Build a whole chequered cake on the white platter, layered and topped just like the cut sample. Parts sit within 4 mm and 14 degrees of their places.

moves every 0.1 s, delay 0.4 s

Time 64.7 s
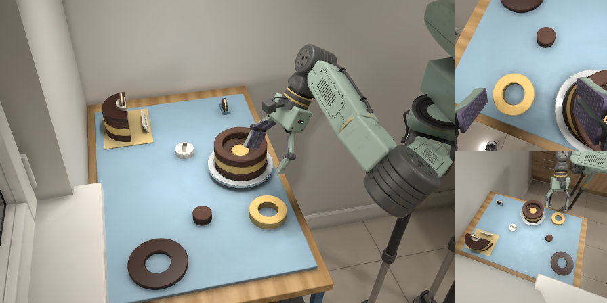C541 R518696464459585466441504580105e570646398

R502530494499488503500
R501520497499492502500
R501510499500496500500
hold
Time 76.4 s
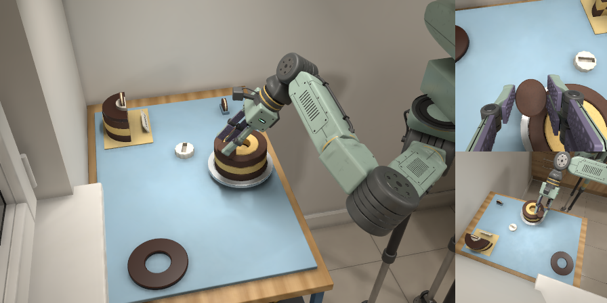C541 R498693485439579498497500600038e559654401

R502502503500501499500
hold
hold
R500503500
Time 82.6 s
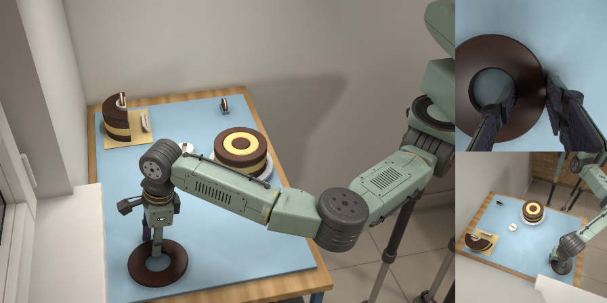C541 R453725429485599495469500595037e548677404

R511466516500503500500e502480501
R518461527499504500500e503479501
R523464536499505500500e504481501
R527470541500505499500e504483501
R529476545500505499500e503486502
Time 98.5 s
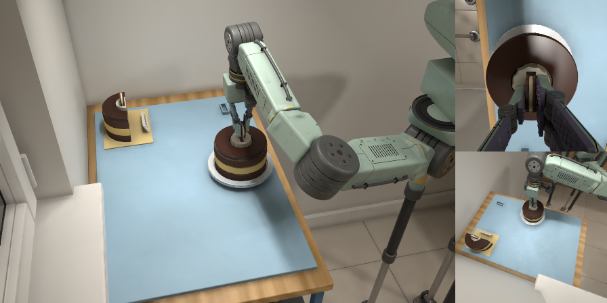C541 R503695497500600500403500476011e541657419

R500505500
R500503500
hold
hold
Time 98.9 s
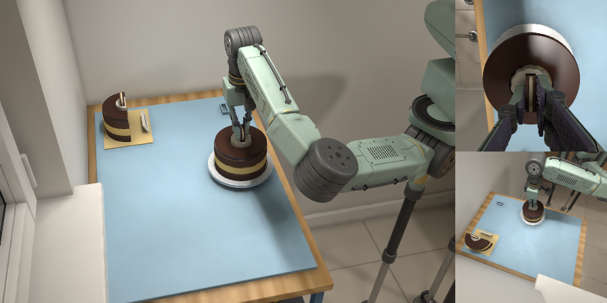C541 R503697497500600500403500476011e541658418

R500500500500500500515
hold
hold
hold
hold
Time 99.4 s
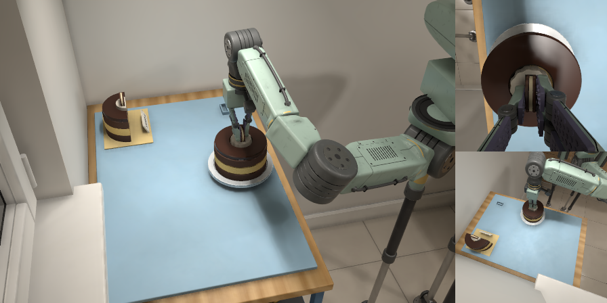C541 R503698497500600500403500476011e541659418

hold
R500499500
R500492500
R501483499500500501500
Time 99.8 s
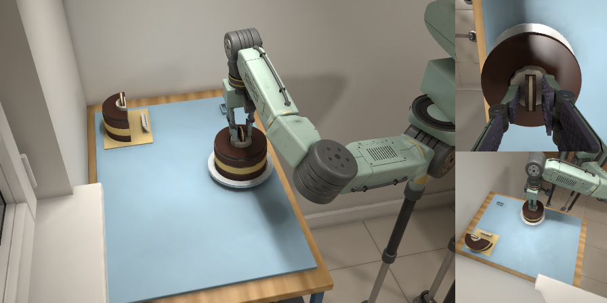C541 R503698497500600500403500476026e541659418

R506471498501500504500e509483497
R513463496502500507500e515479492
R523464493503500512500
R530471491505500516534
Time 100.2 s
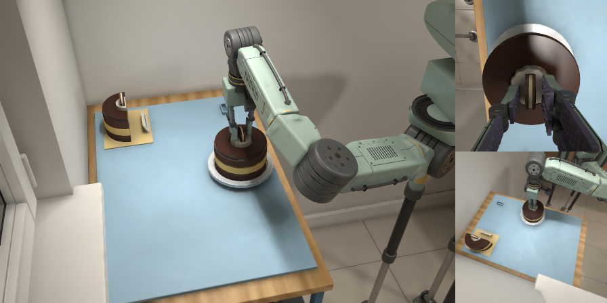C541 R503694497500600500403500476026e541657418

R532481490505500517500
R531488491505500515500
R524493494503500511500
R515496496502500506500
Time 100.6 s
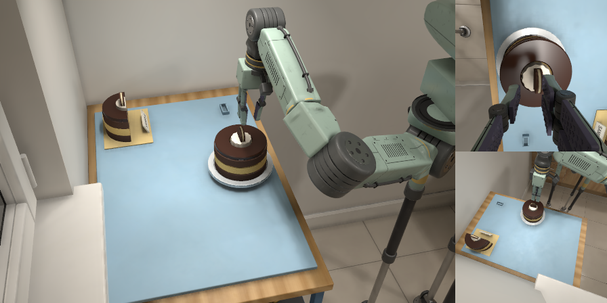C541 R512681495483598505404485476027e550651411

R507499498501500503500
hold
hold
R500500500
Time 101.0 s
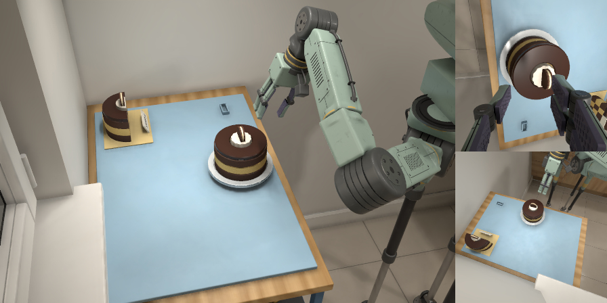C541 R522676492466594509408469475058e558651403

hold
hold
hold
hold
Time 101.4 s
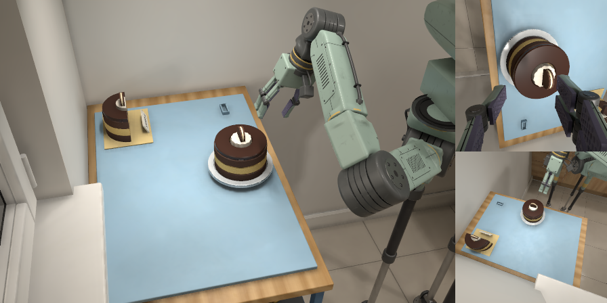C541 R523677492465593509409468475060e559651403

hold
hold
hold
hold
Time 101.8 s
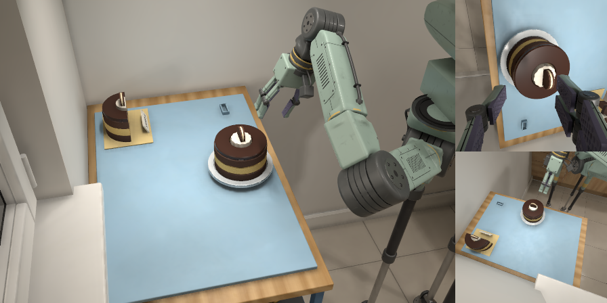C541 R523677492465593509409468475060e559651403

hold
hold
hold
hold
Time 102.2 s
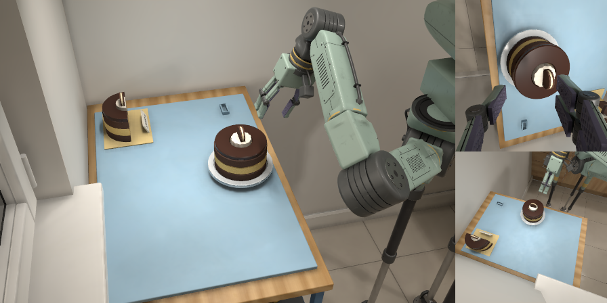C541 R523677492465593509409468475060e559651403

done
